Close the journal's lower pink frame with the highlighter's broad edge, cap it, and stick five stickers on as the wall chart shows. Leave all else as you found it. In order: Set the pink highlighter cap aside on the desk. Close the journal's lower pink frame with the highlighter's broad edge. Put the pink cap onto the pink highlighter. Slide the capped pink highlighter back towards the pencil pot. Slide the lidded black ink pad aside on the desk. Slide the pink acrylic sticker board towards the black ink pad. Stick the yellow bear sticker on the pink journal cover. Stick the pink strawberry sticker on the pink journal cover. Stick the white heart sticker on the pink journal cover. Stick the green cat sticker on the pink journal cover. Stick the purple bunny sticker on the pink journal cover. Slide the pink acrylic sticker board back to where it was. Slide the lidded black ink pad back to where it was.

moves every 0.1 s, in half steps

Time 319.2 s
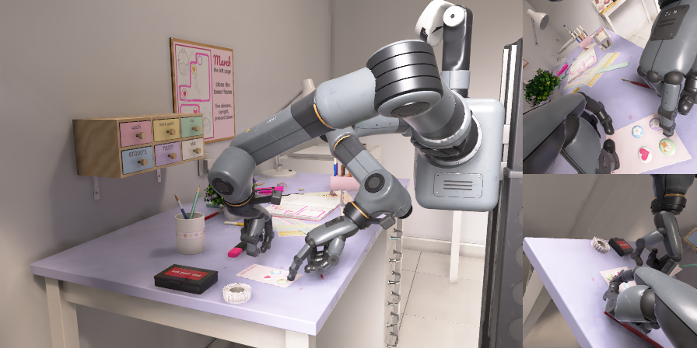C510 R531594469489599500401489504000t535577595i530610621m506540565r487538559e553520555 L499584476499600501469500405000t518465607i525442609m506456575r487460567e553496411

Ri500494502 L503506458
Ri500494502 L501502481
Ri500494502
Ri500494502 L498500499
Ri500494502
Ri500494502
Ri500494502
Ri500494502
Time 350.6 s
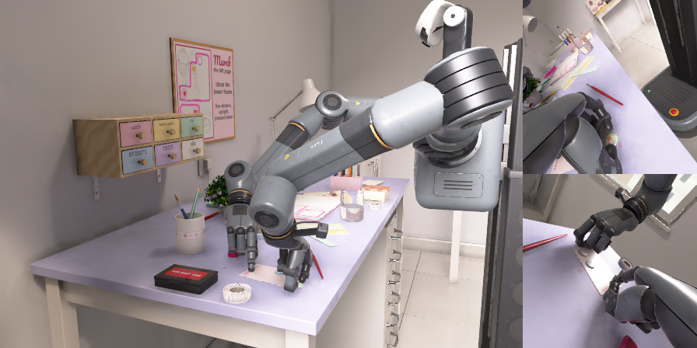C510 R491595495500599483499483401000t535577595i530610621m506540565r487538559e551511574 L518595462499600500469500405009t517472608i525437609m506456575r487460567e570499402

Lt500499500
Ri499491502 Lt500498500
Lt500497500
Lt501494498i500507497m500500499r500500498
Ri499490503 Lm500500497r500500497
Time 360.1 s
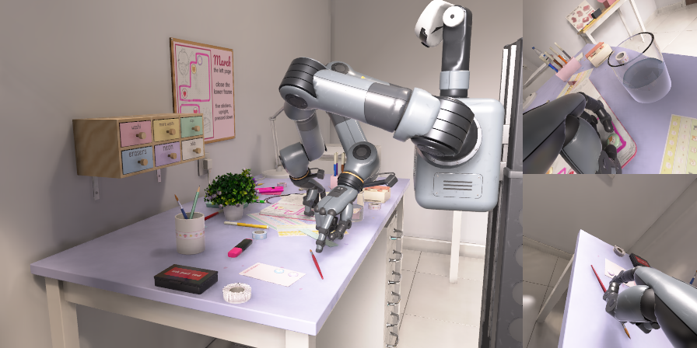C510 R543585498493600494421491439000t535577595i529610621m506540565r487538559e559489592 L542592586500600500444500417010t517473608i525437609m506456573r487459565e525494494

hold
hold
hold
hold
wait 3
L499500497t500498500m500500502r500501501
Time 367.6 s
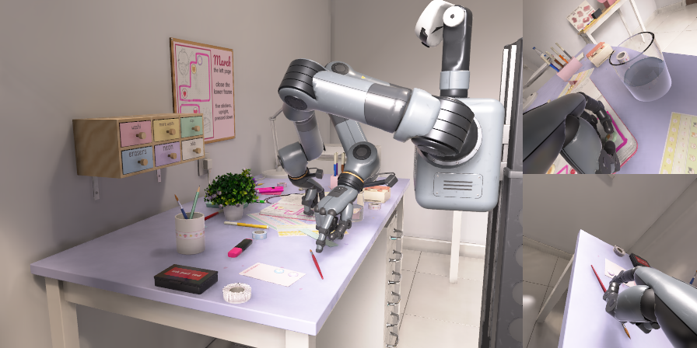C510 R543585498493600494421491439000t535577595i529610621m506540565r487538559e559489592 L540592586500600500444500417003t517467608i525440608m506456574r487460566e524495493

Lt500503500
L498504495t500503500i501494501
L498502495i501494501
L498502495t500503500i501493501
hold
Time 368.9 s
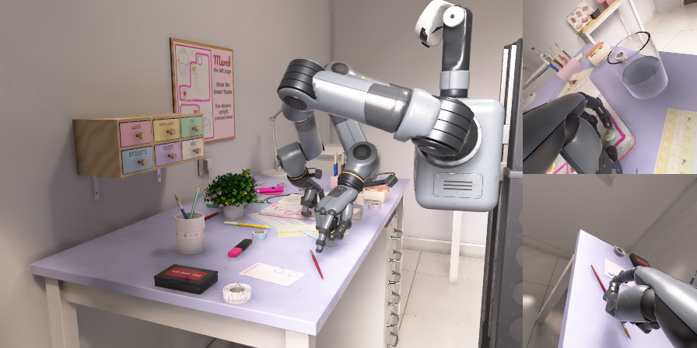C510 R543585498493600494421491439000t535577595i529610621m506540565r487538559e559489592 L540592584500600500444500417014t517474608i526432609m506456574r487460566e524495492

L498496499
L499494497i500501501
L499492497
L500494500i500501499
Li500501499e503494503
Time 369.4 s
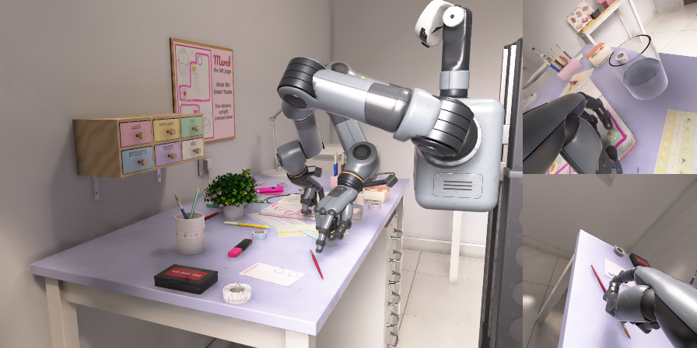C510 R543585498493600494421491439000t535577595i529610621m506540565r487538559e559489592 L539590584500600500444500417013t517474608i526433610m506456574r487460566e524494491

hold
hold
L496498499496500505500
L491498497490500511500
L491498497488500515500
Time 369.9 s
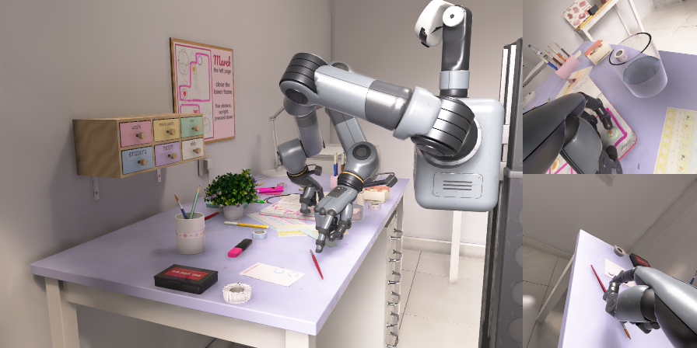C510 R543585498493600494421491439000t535577595i529610621m506540565r487538559e559489592 L538590584496600496444495417013t517474608i526433609m506456574r487460566e526491494

L492500499489500513500
L494506500493500508500
L496512499
L500514500
L501516498
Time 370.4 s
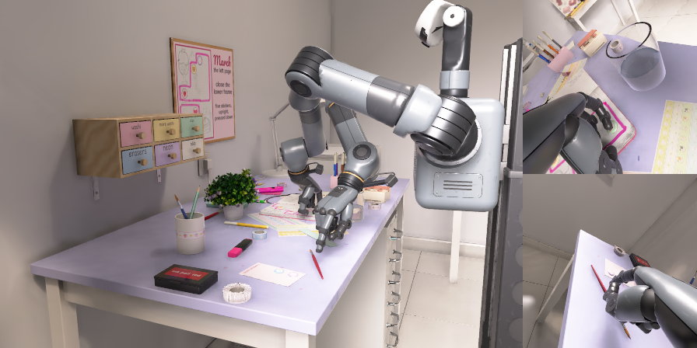C510 R543585498493600494421491439000t535577595i529610621m506540565r487538559e559489592 L537591583490599491444487418012t517474608i526435608m506456574r487460566e529488498

R500500500
hold
Li500497503
hold
Li500496504
hold
Li500496504
L499506497i500495504
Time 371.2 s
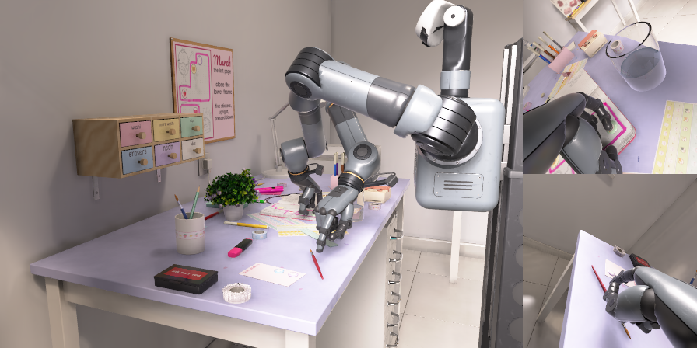C510 R543585498493600494421491439000t535577595i529610621m506540565r487538559e559489592 L537591583490599492444488418012t517474608i526435608m506456574r487460566e528489498

L500498496t500499500i500497503
L498480493e508478495
L494462487500498500500t500497500i500502500
L475454480503494499500t500497499i499505498
L453458472503492499500t501493497i499509495m500500497r500500498
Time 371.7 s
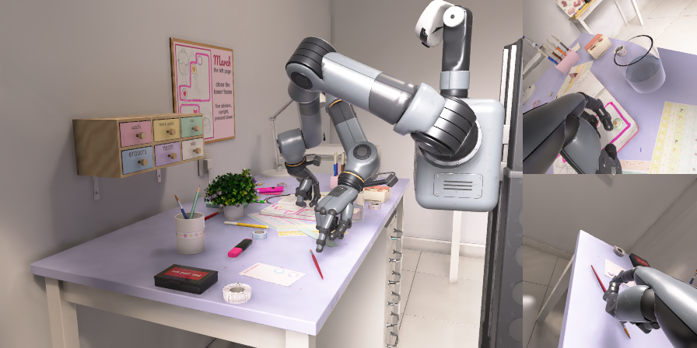C510 R543585498493600494421491439000t535577595i529610621m506540565r487538559e559489592 L533583580490599492447488416008t517471607i525436609m506456574r487460566e529484493

L429472467501490496500t500497500i500505499m500500501r500500501
L415484465502488494500i500503501m500500501r500500501e476520444
L420492451504490495500i500502502e479518441
L432494437503490497500t500499501e486508433
L448496421503492497500t500499500i500501500e492504424
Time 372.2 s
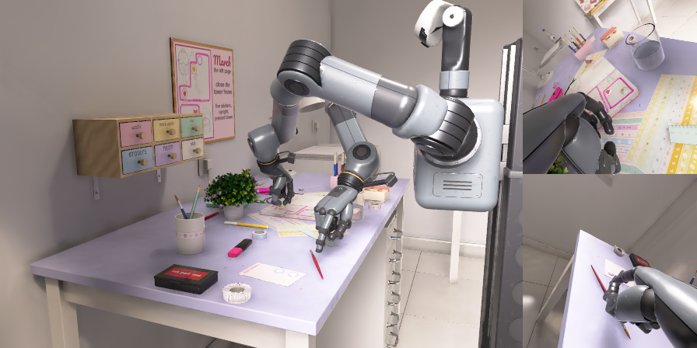C510 R543585498493600494421491439000t535577595i529610621m506540565r487538559e559489592 L513579566495600495455493411002t517468608i525442609m506456575r487460567e524487476

L456498411503492499500t501496498i500504498m500500499r500500499e498502418
L460500406503492499500t500498500i500501500m500500501r500501500e503502416
L462502405501494496500t500498499i500502499m500501500r500500499e507504417
L464500406501494496500t499500501i500498501m500500501r500500501e513506419
L464500406501494498500e516510421
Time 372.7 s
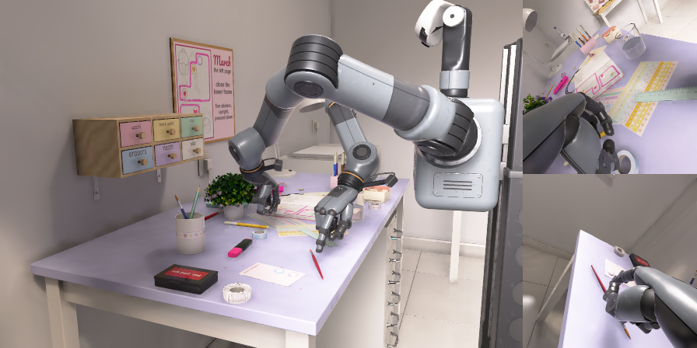C510 R543585498493600494421491439000t535577595i529610621m506540565r487538559e559489592 L503579540497600498461497408000t517465607i525443608m506456575r487460567e525488453

L463500403501494498500e521510425
L465500404501494498500e524512430
L473502405501494498500e527514431
L484504405501494498500e532510435
L499506404501496498500e541506434
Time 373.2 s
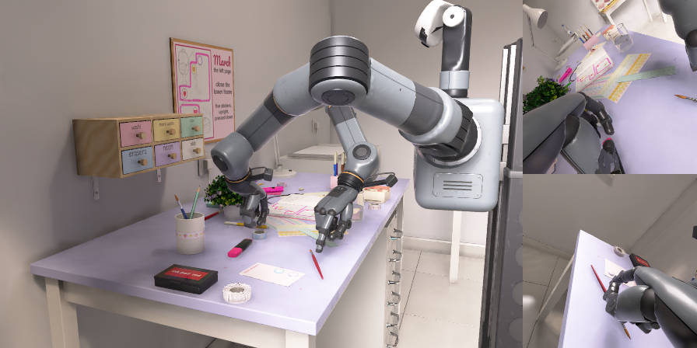C510 R543585498493600494421491439000t535577595i529610621m506540565r487538559e559489592 L496580514498600500466499406000t517465608i525442609m506456575r487460567e533491433

L516508404e548506434
L524508405499498497500
R497500501 L529508404
R488500504500496500500 L531510405
R476498508500488500500 L531510405500498500500
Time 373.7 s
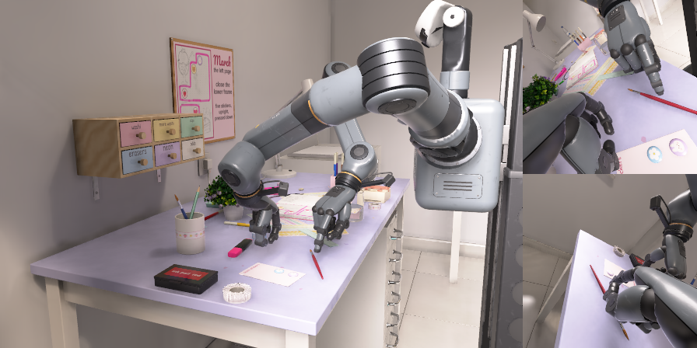C510 R541585499493600494423491437000t535577595i529610621m506540565r487538559e559489593 L504582487499600500467500406000t517465608i525442609m506456575r487460567e549494414

R455498518500480500500e511494528 L527510408
R435496525499472502500e514494533 L524510417
R423496529497466501500e514496531 L518508439499500497500
R419496530497464501500 L511504459
R418494532497464501500 L505502481
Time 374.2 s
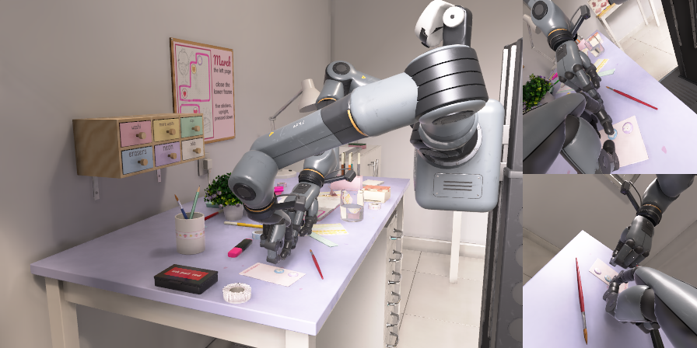C510 R522584505494599491445490417000t535577595i529610621m506540565r487538559e562488599 L509584470500600501468500405000t517465608i525442609m506456575r487460567e564498405

R419494528497464501500
R422498516497464501500
R425502500498462499500
R431502479498462499500 L501500498
R437502464497464501500 L501500498
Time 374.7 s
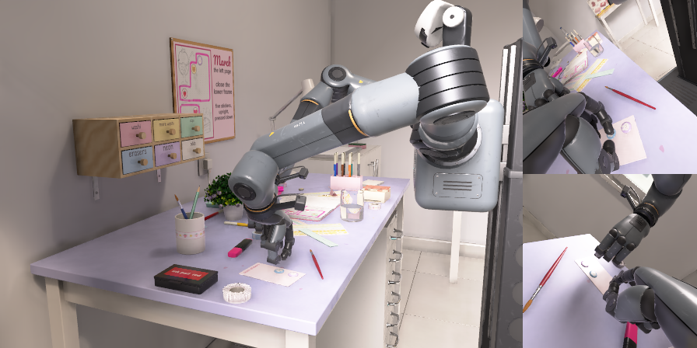C510 R501584505498599488477488403000t535577595i529610621m506540565r487538559e558491591 L510584470500600500468500405000t517465608i525442609m506456575r487460567e564498405

R442504460497466501500
R448504462497470501500
R460502468497478501500
R475500480500486500500e488538468
R488500493500494500500e494522487
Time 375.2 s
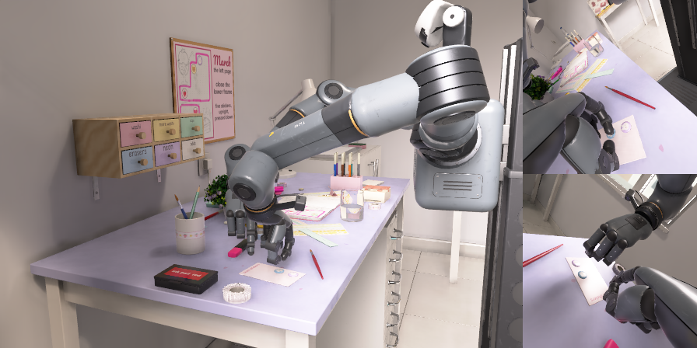C510 R491585497500599487499487401000t535577595i529610621m506540565r487538559e552503576 L510584470500600500468500405000t517465608i525442609m506456575r487460567e564498405

Re498508499
R500500500499500502500
hold
R500502500
R501512503
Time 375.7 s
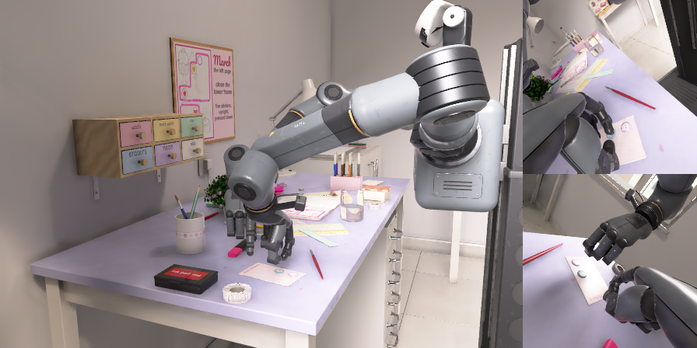C510 R491586497500599486499486401000t535577595i529610621m506540565r487538559e552504576 L510584470500600500468500405000t517465608i525442609m506456575r487460567e564498405

R502524501
R502534501
R504540501
R502532501
R500520500
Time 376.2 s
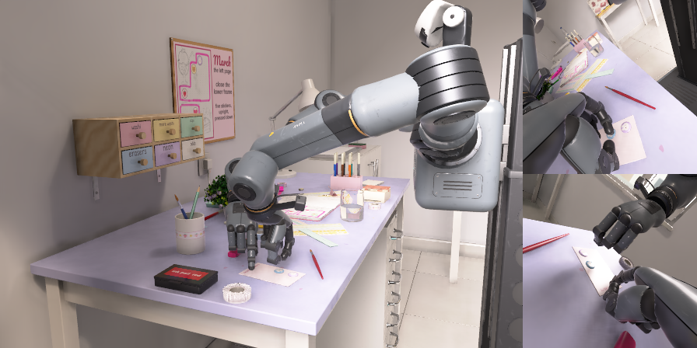C510 R491594497500599486499486401000t535577595i530611621m506540565r487538559e551510576 L510584470500600500468500405000t517465608i525442609m506456575r487460567e564498405

R500510500
R502506501500498500500i500499500
hold
Ri500498501
Ri500497501
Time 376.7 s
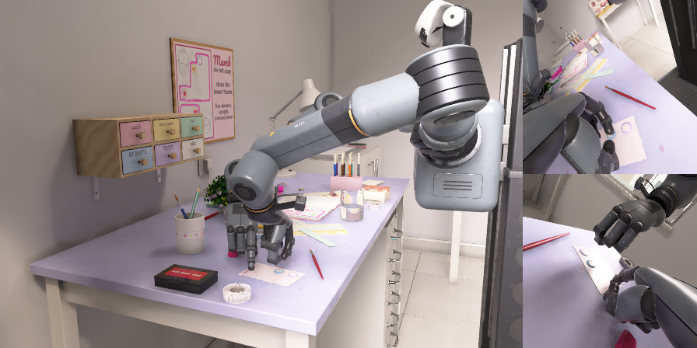C510 R491594497500599485500485401000t535577595i530612620m506540565r487538559e551511576 L510584470500600500468500405000t517465608i525442609m506456575r487460567e564498405

R502506501 L504506508
R502508501i500497501 L505512515
Ri500496501 L510520525
Ri500496502 L512526530
L511522528
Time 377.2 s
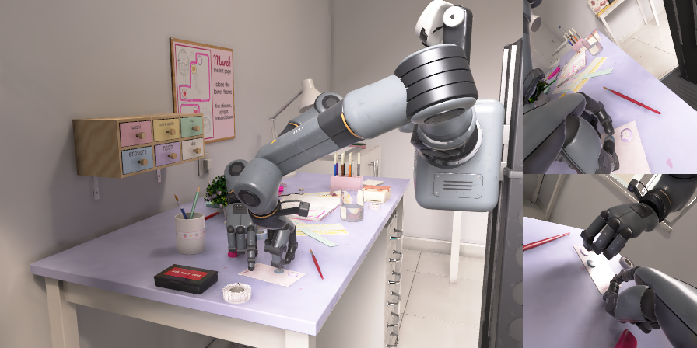C510 R491595497500599485500485401000t535577595i530612620m506540565r487538559e551512576 L512589475500600500468500405000t517465608i525442609m506456575r487460567e561498406

L508516520500502500500
Ri499495502 L505516510
Ri499494502 L501516503
L501516498
L501514498
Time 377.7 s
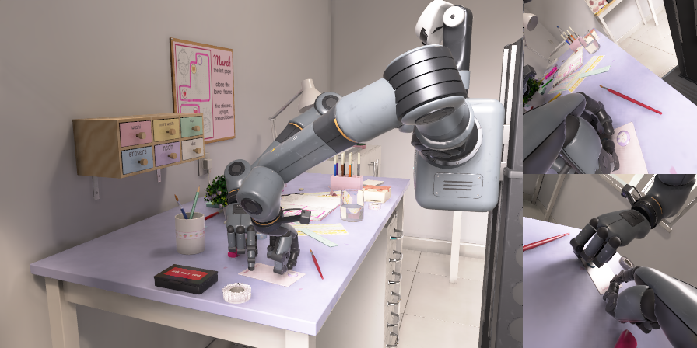C510 R491594497500599485500485401000t535577595i530611620m506540565r487538559e551512576 L513594477500600500467500406000t517465608i525442609m506456575r487460567e558498408

Ri499494502 L501510498
L503504497
L510500495
L516500491
Ri499494503 L517500487
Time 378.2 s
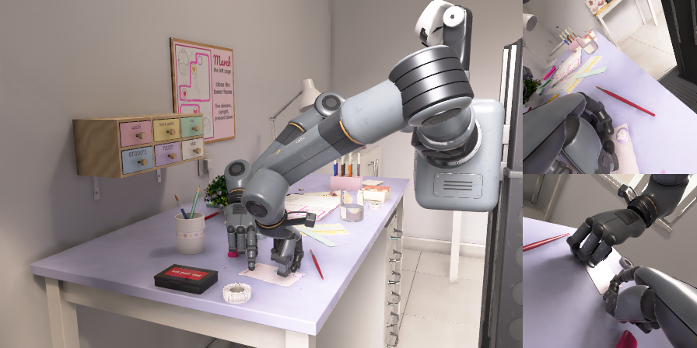C510 R491594497500599484500484401000t535577595i530611620m506540565r487538559e551512576 L515594476500600500467500406000t517465607i525442609m506456575r487460567e560498407

Ri499493503 L517500487t501500500
L517500489
Ri499494502 L514500490
L509500493
L507500494
